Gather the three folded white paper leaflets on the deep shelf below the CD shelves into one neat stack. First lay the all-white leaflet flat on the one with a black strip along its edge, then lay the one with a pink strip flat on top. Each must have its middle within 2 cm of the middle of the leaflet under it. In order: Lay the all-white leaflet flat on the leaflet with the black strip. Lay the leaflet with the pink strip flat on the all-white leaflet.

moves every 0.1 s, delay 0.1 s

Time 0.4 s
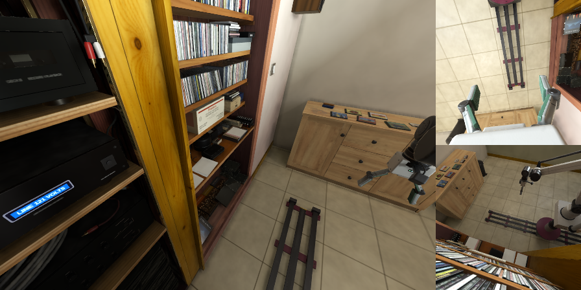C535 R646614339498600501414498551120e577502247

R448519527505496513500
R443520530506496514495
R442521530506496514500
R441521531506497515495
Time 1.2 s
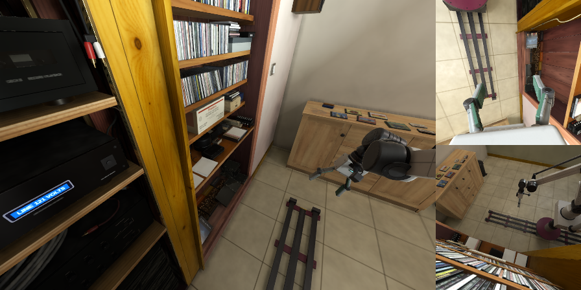C535 R607628359466593512416464541102e576506258

R441521530506497514500
R441520530506496514495
R441521531506496515500
R441521531506496515496
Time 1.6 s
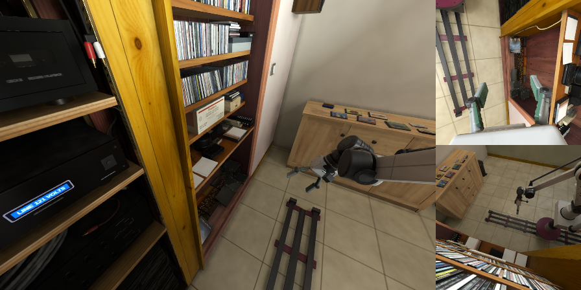C535 R589634368453587516421451535092e575511267

R441521531505497515500
R441520530505497514495
R441520530506496514500
R441520530506496514496
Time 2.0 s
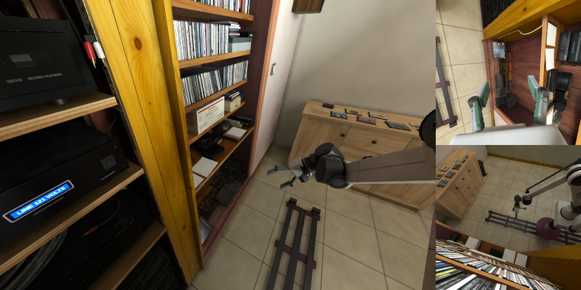C535 R568642379438576518429436529084e574518278

R442520531506497514500
R442520531505497514496
R441520530506497513500
R441520530506497513496
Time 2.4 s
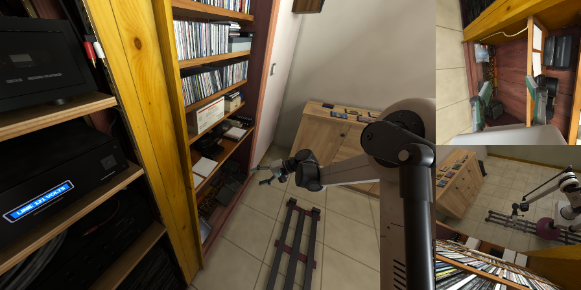C535 R547648389426564520439423521076e570528290

R441520530505497513500
R442520530505497512500
R442520529504497511500
R441519528504498509500
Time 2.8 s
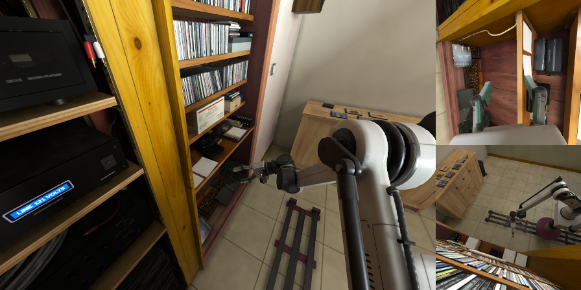C535 R527655399416551520451414514072e565541301

R440517528503499507500
R440514529502500504497
R443511528
R447508527
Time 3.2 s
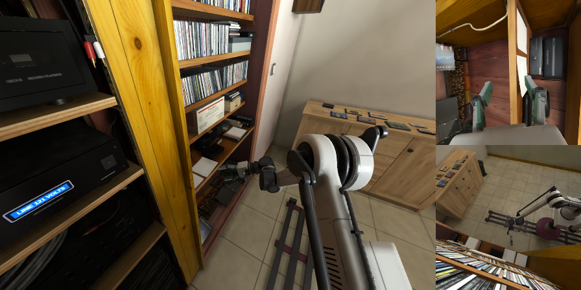C535 R506661409412542520459409510072e556553310

R456505523
R465503520
R477501513
R488500507
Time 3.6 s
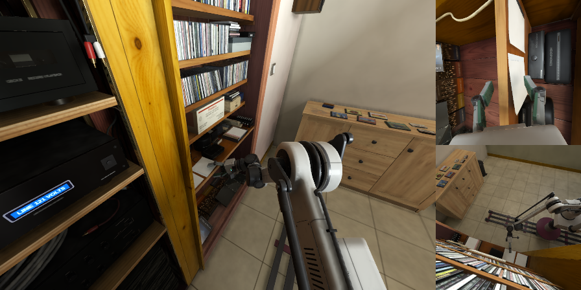C535 R490664417412542520459409510069e547559313

hold
hold
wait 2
R501502500
R501504499
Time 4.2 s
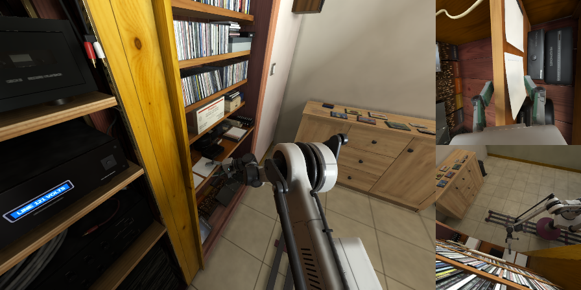C535 R487664419412542520459409510069e545560313

R501506498
R501507498
R501507498
R501507498
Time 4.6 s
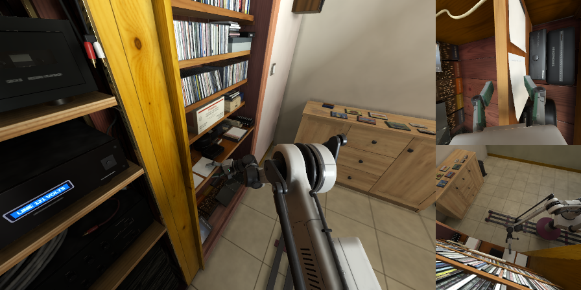C535 R487666419412542520459409510069e545561314

R500507498
R500507498
R500507498
R500507499
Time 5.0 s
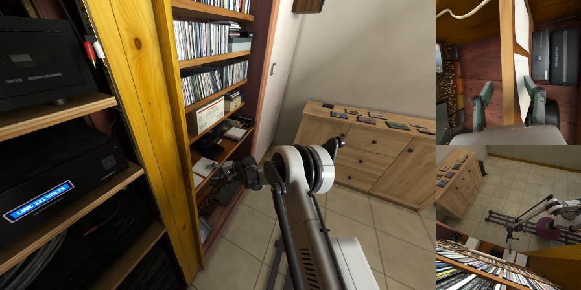C535 R487668418412542520459409510069e545563314

R500507499
R500507500
R500500500
hold
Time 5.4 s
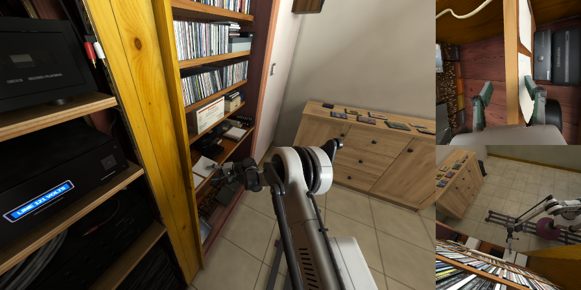C535 R487670418411541521460409509072e545564315

hold
hold
hold
hold
R507501493
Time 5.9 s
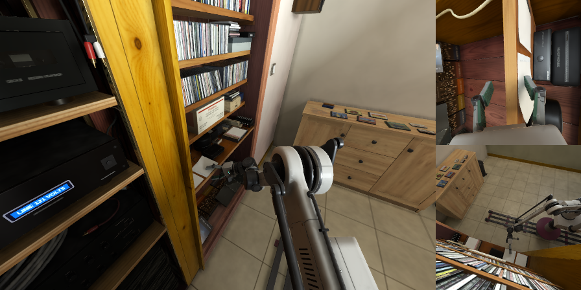C535 R487669418411542520459409509070e545564315

R514501486
R520501482
R520500483
R514493488
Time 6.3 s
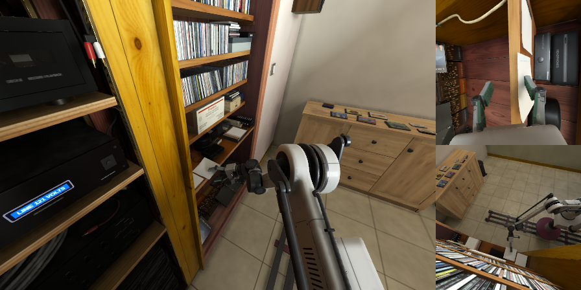C535 R492670413412542521459409510070e547561314

R508487494
R503487498
hold
hold
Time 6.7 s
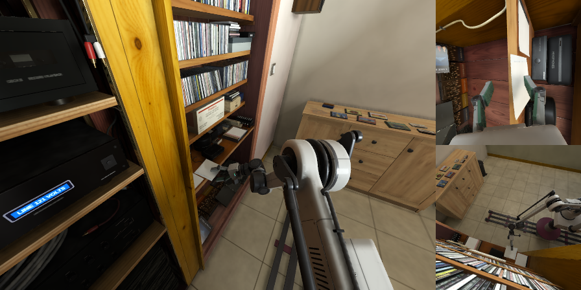C535 R495666411412542521459409510069e549557312

hold
hold
R501490500500498500473
R503482501500497500460
R503482501500497500460
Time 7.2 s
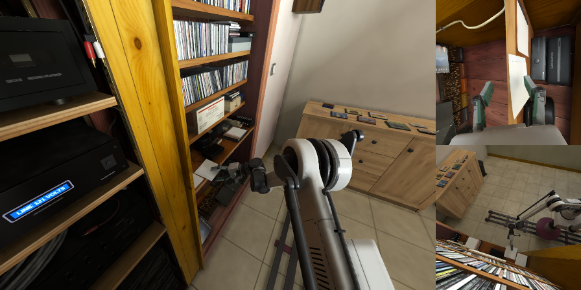C535 R495664411411542520459409509067e550557312

R502491500500498500460
R500498500500499500460
R500500500500500500464
hold
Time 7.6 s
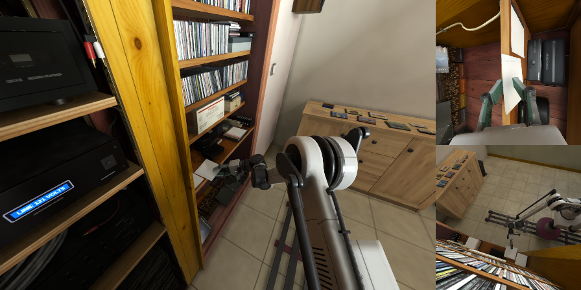C535 R496661411411542517459409508014e550554311

hold
hold
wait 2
R499488500
R498474501
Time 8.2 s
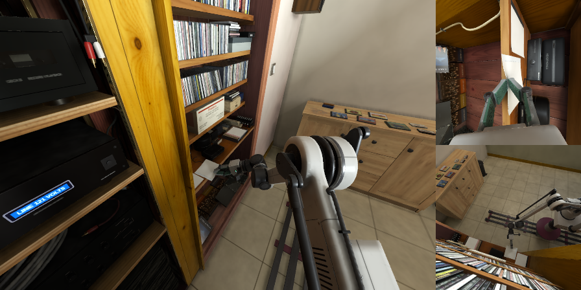C535 R496661411411542518459409508002e550554311

R493458503
R488451505
R480452506
R476459506
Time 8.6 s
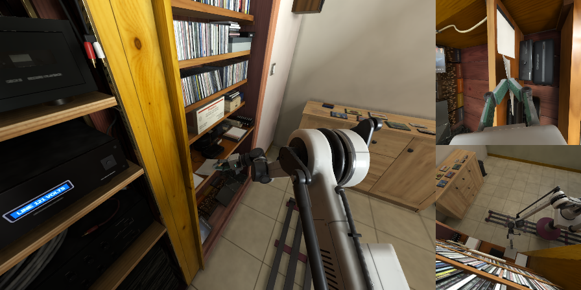C535 R494652412411543517458410508002e549547307

R481474505
hold
hold
hold
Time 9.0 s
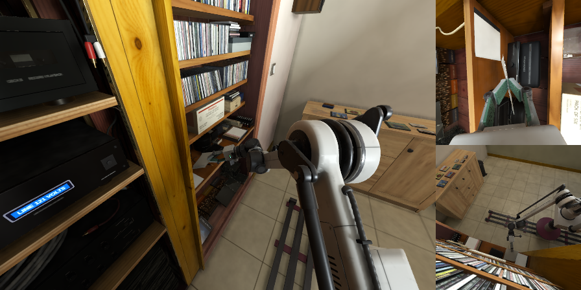C535 R487638414411543517458410508002e546541303

hold
hold
hold
hold
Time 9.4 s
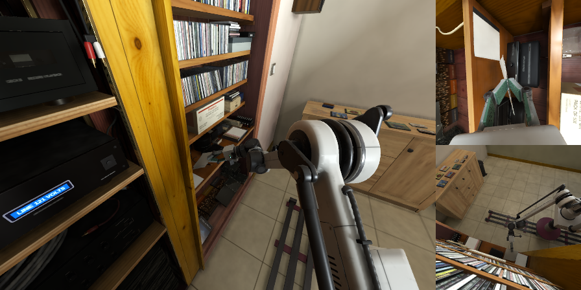C535 R487638414411542518459409508002e546541303

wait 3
R492500489500501500500
R484500477
R475501465500502500500
R471502459500502499500
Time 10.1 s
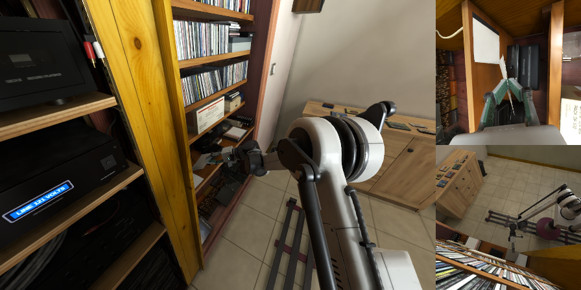C535 R485638411411542518459409509002e545539301

R468504455500503499500
R467506453500503498500
R470515459499502495500
R476523469497501491500
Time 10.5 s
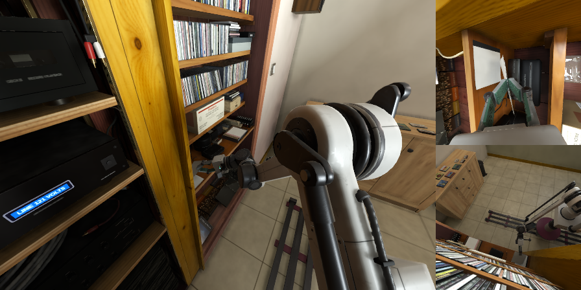C535 R473640394413543522458410510002e539531295

R485529483496500486500
R491530493495500482500
R496527499494500479500
R498523500494500480517
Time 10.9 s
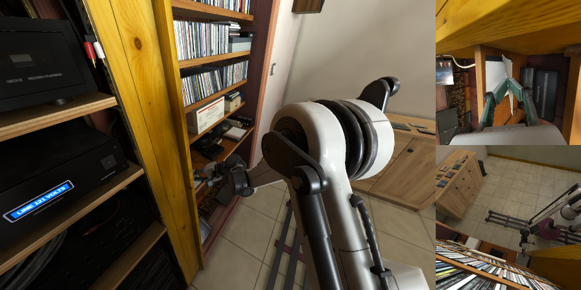C535 R468650388421558520444419514002e534529292

R500514500496500485500
hold
hold
hold
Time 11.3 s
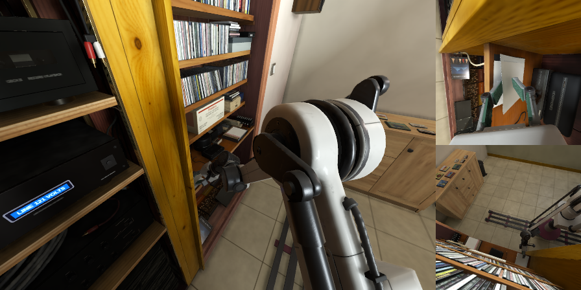C535 R468654388431571517431429517020e530529291

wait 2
R507500496
R514500492500500500504
R526499486500500501500
R534498485500500502525
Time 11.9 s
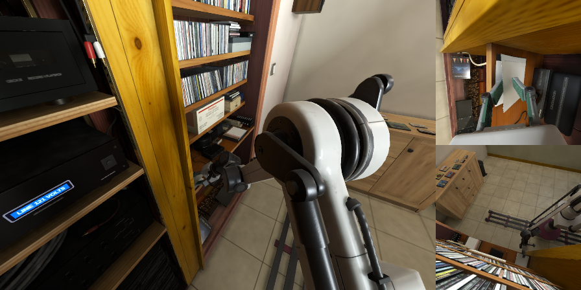C535 R469654387432571517431429517023e531528291

R543498492501499505500
R547498503502498509540
R545502519503497514500
R539506530504498517527
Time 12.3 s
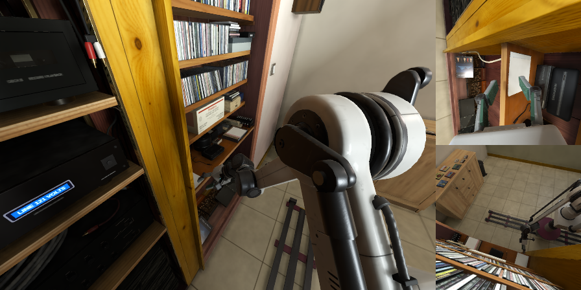C535 R483654384428567518435426516056e539527291

R531509535504498517500
R525510535504499515512
R519509529503500513500
R515507523503500510500
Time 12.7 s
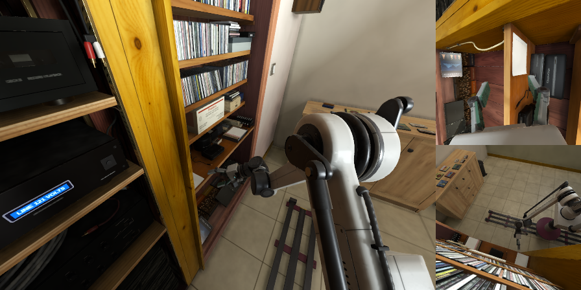C535 R494656393417553518449415512085e548538301

R509504514
R504502507501500503500
hold
hold
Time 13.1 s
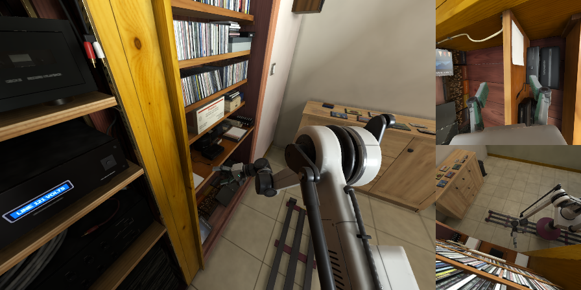C535 R499658401412543519458410509090e552546306

hold
hold
B504500500
B512500500
B522500500
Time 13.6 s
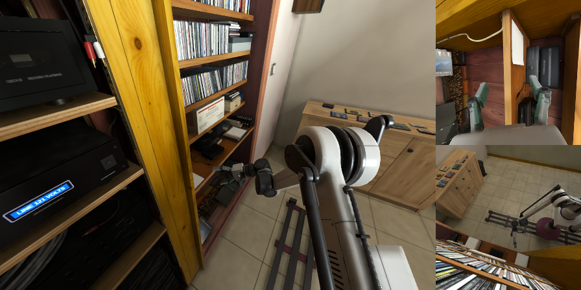C535 R499658401412542520459409509090e552546307

B531500500
B540500500
B547499500
B554499500
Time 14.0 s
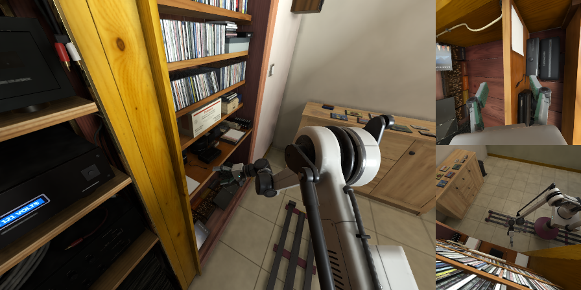C535 R499658401412542520459409509090e552546306

B559500500
B564500500
B568499500
B571499500
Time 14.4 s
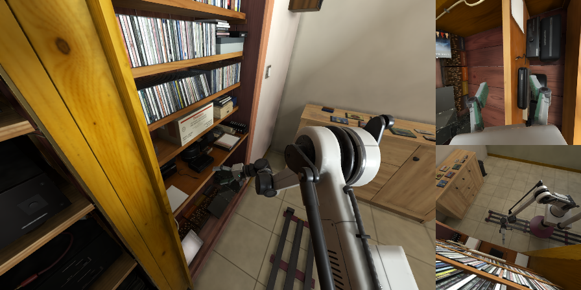C535 R499658401412542520459409509090e554546309

B573500500
B573500500
B572499501
B570499501
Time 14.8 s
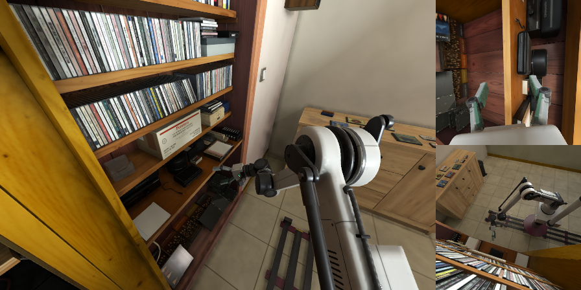C535 R499658401412542520459409509090e552546306

B567500500
B563500500
B557499500
B551499500
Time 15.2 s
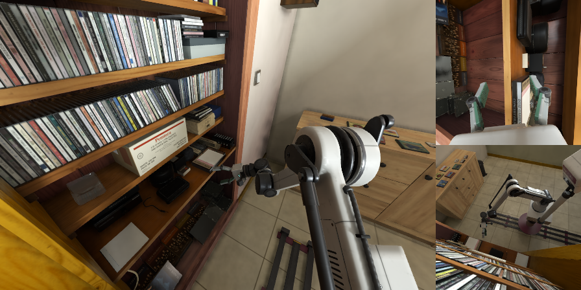C535 R499658401412542520459409509090e552546306

B544500500
B536500500
B528500500
B519500500
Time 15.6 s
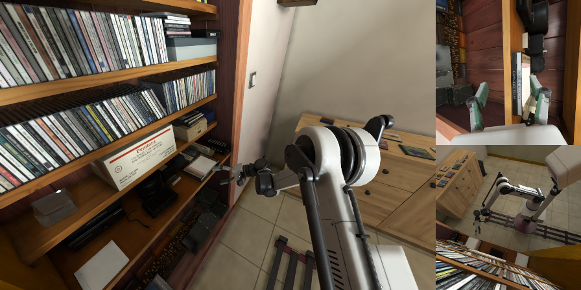C535 R499658401412542520459409509090e552546306

B510500500
hold
hold
hold
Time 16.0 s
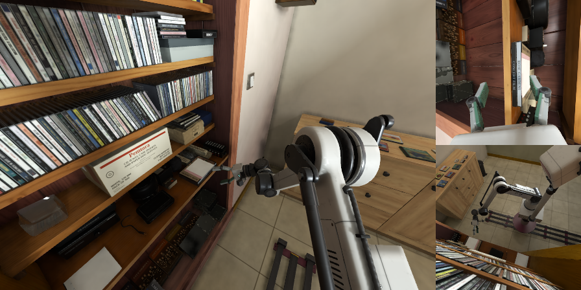C535 R499658401411542520459409509090e552546306

hold
R498501501
R490504505
R480508510
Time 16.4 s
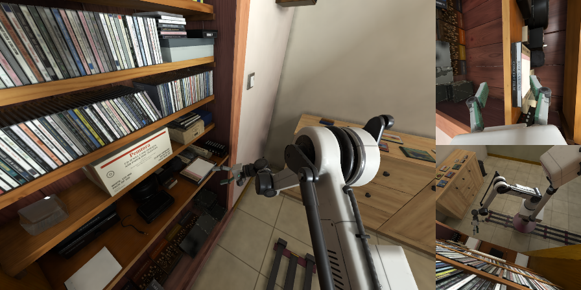C535 R498658401412542520459409509090e551546306

R471511515
R467510518
R469508517500501500500
R475505515
